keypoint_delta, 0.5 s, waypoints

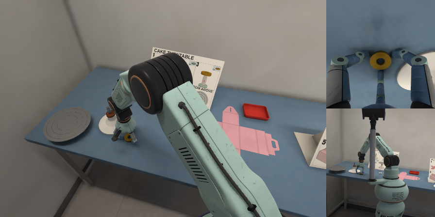R -174 693 455, -1 100 2, -63 -2 78, 64, tips 0 -39 146, 34 20 146, -36 21 146. Base. Head -20 47. Camera 708, 0 73 69, 100 0 0

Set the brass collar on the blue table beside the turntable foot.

R500492500503500497497500503t500497501i500500500m502499500 B500500500 E501499
